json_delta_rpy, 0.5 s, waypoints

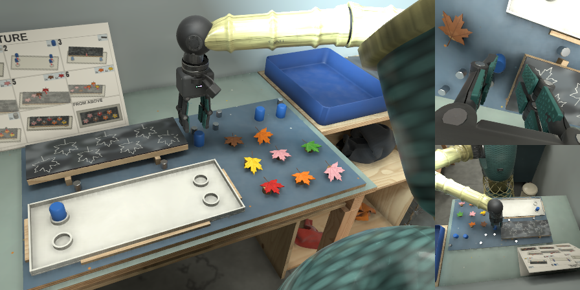R 752 -89 103, 2 1 -100, 5 100 1, 41. Camera 26 230 649, 69 -37 -62, -44 -89 4

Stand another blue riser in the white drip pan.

{"arm": {"position": {"x": 5.4, "y": -17.7, "z": -16.8}, "rotation": {"roll": -0.2, "pitch": 0.6, "yaw": 0.0}}}
